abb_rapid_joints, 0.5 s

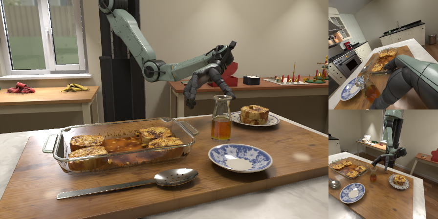R joints -56 33 77 -63 -96 138, 623 410 147, 80 17 -58, 21 -98 0, 115, tips 20 -13 148, 27 125 149, 6 117 150, -17 119 147. Torso joints 691. Camera 1440 262 331, -96 -1 -27, -1 100 -1
MoveAbsJ [-56.5,32.7,77.0,-63.1,-96.5,138.3], vmax, fine, tool0;
g_MoveTo 115.0;
Set_thumb [19.9,-13.0,147.5];
Set_index [26.9,125.3,149.0];
Set_middle [5.8,117.0,150.3];
Set_ring [-16.8,119.0,147.0];
Set_torso [691.2];

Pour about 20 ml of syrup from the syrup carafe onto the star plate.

MoveAbsJ [-55.2,34.5,71.3,-62.4,-93.6,141.2], vmax, fine, tool0;
g_MoveTo 99.7;
Set_thumb [19.9,-2.9,148.7];
Set_index [27.2,115.3,150.0];
Set_middle [5.2,109.9,149.9];
Set_ring [-16.2,113.8,145.6];
